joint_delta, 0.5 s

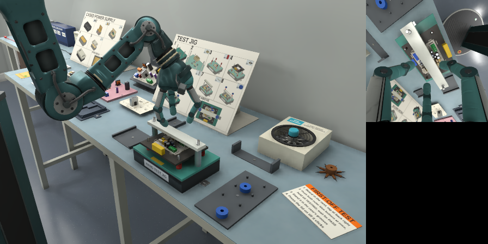R joints -38 2 122 -31 -95 -138, 375 158 162, 1 2 -100, -97 26 -1, 61, tips 0 -38 153, 34 20 153, -33 19 153. Torso joints 781. Base. Camera 427 -644 567, -4 88 -46, 100 4 -1

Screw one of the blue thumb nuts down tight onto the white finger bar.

R500496489501511507501t500500500i501500500m500500500 T532 B500500500
